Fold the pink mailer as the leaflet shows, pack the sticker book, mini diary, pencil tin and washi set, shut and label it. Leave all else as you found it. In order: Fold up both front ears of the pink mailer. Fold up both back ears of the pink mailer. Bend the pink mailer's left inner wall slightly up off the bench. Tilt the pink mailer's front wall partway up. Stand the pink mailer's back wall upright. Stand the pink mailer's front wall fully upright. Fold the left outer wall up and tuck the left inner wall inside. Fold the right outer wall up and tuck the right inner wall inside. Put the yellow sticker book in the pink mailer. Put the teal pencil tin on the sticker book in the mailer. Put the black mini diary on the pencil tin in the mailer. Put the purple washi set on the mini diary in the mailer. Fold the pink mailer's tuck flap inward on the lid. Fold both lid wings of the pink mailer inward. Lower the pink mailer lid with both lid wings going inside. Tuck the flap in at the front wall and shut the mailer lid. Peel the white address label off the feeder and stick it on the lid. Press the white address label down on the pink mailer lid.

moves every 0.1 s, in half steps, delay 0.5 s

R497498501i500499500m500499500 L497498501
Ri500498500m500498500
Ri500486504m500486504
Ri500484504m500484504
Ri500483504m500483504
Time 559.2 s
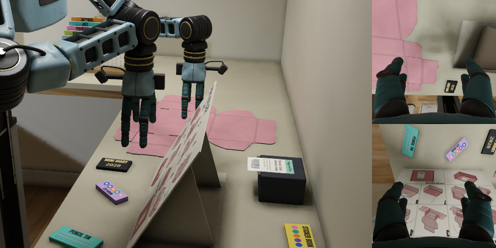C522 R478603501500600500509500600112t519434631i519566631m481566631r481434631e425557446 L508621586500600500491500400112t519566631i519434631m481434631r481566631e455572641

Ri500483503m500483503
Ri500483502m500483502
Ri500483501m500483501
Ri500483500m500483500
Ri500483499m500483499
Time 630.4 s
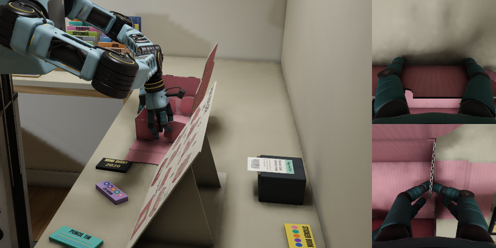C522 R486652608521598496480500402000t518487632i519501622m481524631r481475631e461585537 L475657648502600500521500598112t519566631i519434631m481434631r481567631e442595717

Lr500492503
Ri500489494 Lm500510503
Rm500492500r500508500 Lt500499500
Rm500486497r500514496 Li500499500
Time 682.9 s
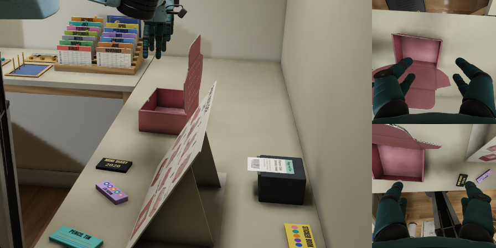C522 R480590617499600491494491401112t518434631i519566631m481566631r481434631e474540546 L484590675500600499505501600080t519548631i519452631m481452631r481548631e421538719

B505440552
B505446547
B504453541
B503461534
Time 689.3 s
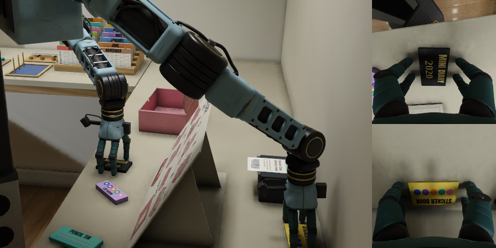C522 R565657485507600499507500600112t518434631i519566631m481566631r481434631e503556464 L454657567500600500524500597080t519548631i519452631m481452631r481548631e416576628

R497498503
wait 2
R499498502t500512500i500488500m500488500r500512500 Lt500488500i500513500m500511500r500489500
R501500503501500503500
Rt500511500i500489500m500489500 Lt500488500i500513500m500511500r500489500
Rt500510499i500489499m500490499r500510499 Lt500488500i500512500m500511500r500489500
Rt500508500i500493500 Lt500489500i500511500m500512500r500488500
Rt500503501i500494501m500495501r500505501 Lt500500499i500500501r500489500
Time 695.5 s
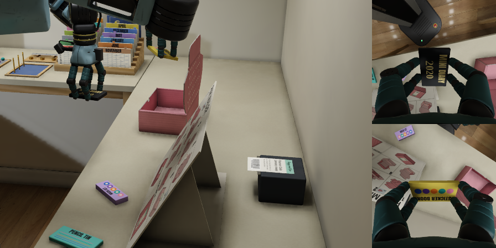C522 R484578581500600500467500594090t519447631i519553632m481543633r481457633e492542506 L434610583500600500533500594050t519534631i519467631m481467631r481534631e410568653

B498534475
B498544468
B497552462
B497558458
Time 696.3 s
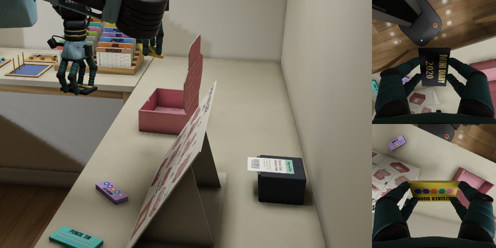C522 R475578590500600500478500598090t519447631i519553632m481543633r481457633e470542518 L425610598500600500544500590050t519534631i519467631m481467631r481534631e409567674

B498555460
B498548464
B498540470
R499500493500500500500 B498531477
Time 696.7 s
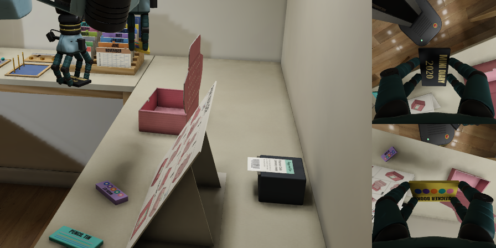C522 R468578599500600500490500599090t519447631i519553632m481543633r481457633e457542526 L419610613500600500554500584050t519534631i519467631m481467631r481534631e412568688

B498520485
B499509493
B503508494
B511518485
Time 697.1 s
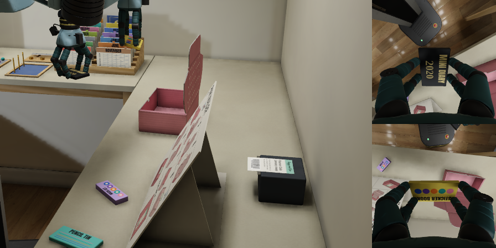C522 R462578612500600500503500600090t519447631i519553632m481543633r481457633e440542541 L415610632500600500565500576050t519534631i519467631m481467631r481534631e419567707

B519531473
B524540466
B524541466
B519534472
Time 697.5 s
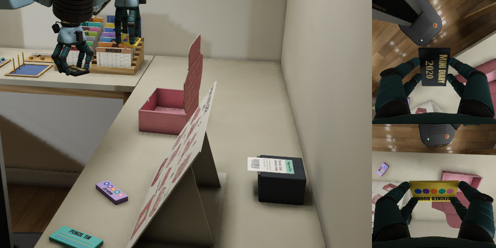C522 R460578615500600500507500600090t519447631i519553632m481543633r481457633e437542544 L415610637500600500568500574050t519534631i519467631m481467631r481534631e420568711

B512520483
hold
hold
hold
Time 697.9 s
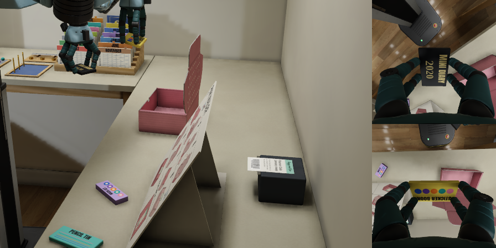C522 R467578620500600500515500599090t519447631i519553632m481543633r481457633e438542554 L423610646500600500574500568050t519534631i519467631m481467631r481534631e437567722

hold
hold
hold
hold
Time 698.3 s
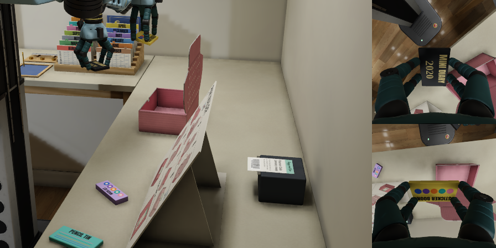C522 R471578623500600500520500598090t519447631i519553632m481543633r481457633e438542555 L428610651500600500576500564050t519534631i519467631m481467631r481534631e443568723

R495498496
hold
hold
hold
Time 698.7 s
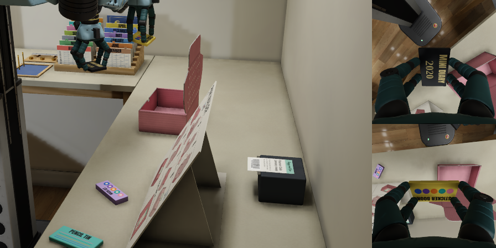C522 R470578622500600500520500598090t519447631i519553632m481543633r481457633e438542556 L427610650500600500576500564050t519534631i519467631m481467631r481534631e442567724

hold
R499500502 L499502502
R497508501e500510500 L497510501e500510500
R496522500e500524500 L496522500e500524500
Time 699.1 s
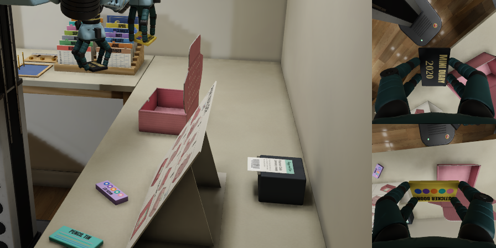C522 R470578623500600500520500598090t519447631i519553632m481543633r481457633e438542556 L428610650500600500576500565050t519534631i519467631m481467631r481534631e443568724

R496538500e500540500 L497538501e500540500
R497552501e500552500 L497552501e500550500
R499566502e498560499 L500564500e499556502
R499566502e498560499 L498566499e499558502
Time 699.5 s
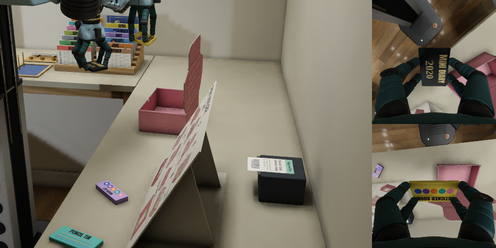C522 R471578623500600500520500598090t519447631i519553632m481543633r481457633e438542556 L428610650500600500576500565050t519534631i519467631m481467631r481534631e443568724

R497562501e498560499 L497562501e499556502
R498556499e500556500 L497558501e499556502
R498554499e500556500 L497556501e499556502
R497552501e500554500 L497552501e500554500
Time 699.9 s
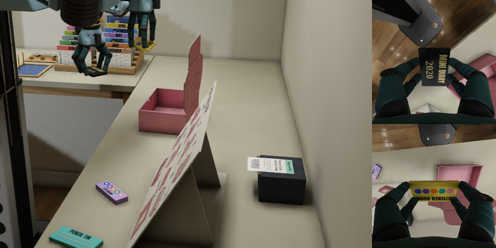C522 R470585623500600500520500598090t519447631i519553632m481543633r481457633e438549556 L427617650500600500576500565050t519534631i519467631m481467631r481534631e442575724

R497552501e500554500 L497552501e500552500
R497550501e502552501 L497548501e502552501
R497552501e502554501 L498552499e502554501
R497554501e502556501 L500554500e502556501
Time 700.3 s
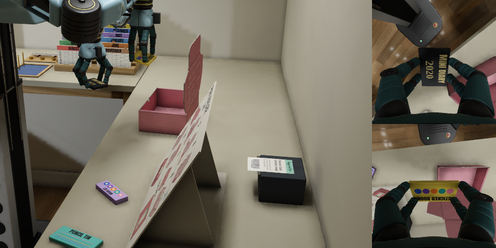C522 R470595623500600500520500598090t519447631i519553632m481543633r481457633e438559556 L428627650500600500576500564050t519534631i519467631m481467631r481534631e442584724

R497556501e500558500 L500558500e500556500
R497554501e500556500 L499556502e500556500
R498552499e500556500 L497554501e500556500
R498546499e502552501 L497546501e503554499
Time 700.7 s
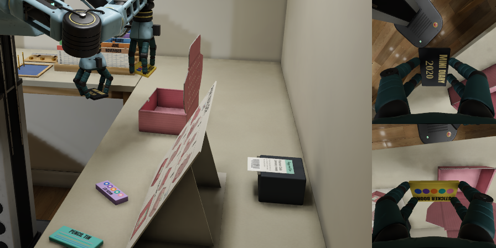C522 R470603623500600500520500598090t519447631i519553632m481543633r481457633e438565556 L427635650500600500576500565050t519534631i519467631m481467631r481534631e442591724

R498536499e504544502 L497534501e503546497
Re503530503 L498520499
hold
R497502501
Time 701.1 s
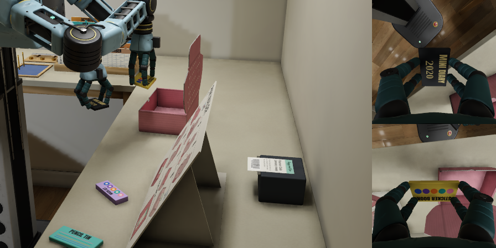C522 R470613623500600500520500598090t519447631i519553632m481543633r481457633e438577556 L428645650500600500576500564050t519534631i519467631m481467631r481534631e442602724

hold
hold
R511510525
R526520551
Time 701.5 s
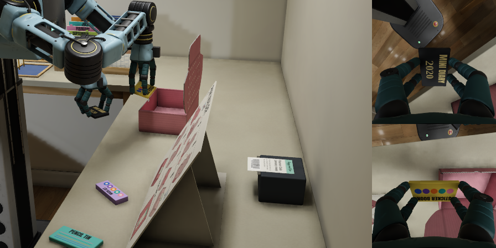C522 R470619623500600500520500598090t519447631i519553632m481543633r481457633e438582556 L428650650500600500576500565050t519534631i519467631m481467631r481534631e443608724

R546532585
R557542608
R564546622
R564548622
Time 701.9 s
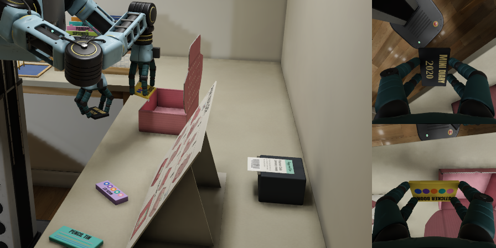C522 R471619623500600500520500598090t519447631i519553632m481543633r481457633e438583557 L427651650500600500576500565050t519534631i519467631m481467631r481534631e443608723

R556542607
R545532587
R527520553
R512510527
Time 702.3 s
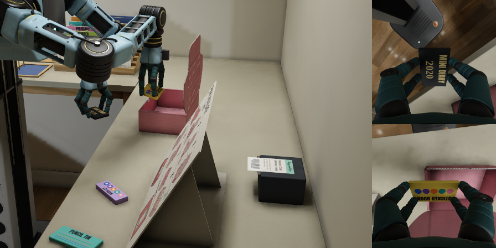C522 R479625638499600500520501598090t519447631i519553632m481543633r481457633e445584572 L428651650500600500576500565050t519534631i519467631m481467631r481534631e443608723

hold
L498500499
hold
hold
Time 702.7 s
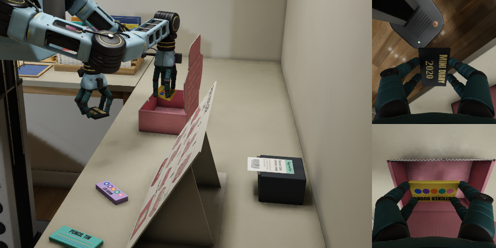C522 R487631653499600499520501598090t519447631i519553632m481543633r481457633e448583586 L428651650500600500576500565050t519534631i519467631m481467631r481534631e443608723

hold
hold
R499498497
hold
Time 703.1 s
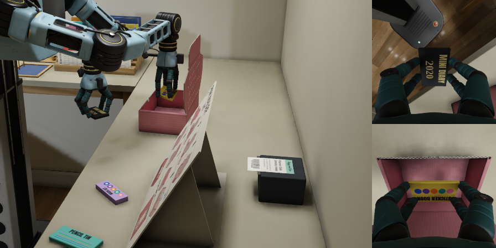C522 R488632655500600500520500598090t519447631i519553632m481543633r481457633e448583590 L428651650500600500576500565050t519534631i519467631m481467631r481534631e443608724

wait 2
R503528499499500493500
R508558497497500486500
R512590497497500481500
R515604496496500479500
R512598497495500481500
R510580498498500484500
R505550498
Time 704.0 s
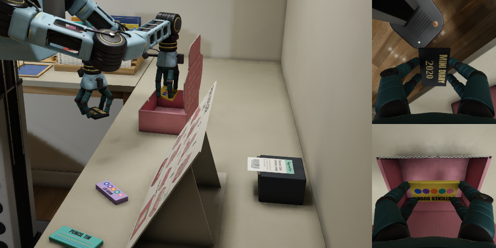C522 R489634654502600499520500598090t519447631i519553632m481543633r481457633e448585590 L428651650500600500576500565050t519534631i519467631m481467631r481534631e443608724

hold
R498508499
Li500518496m500514498
hold
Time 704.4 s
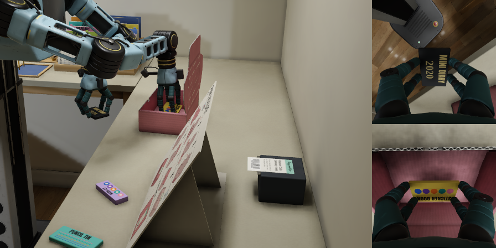C522 R492650654512599497520501598090t519447631i519553632m481543633r481457633e445590590 L428651650500600500576500565050t519534631i519467631m481467631r481534631e443608724

hold
Rt500505501i500493501m500496500r500503500
Rt500501500i500501500m500501500r500501500
Rt500498500i500502500m500502500r500498500
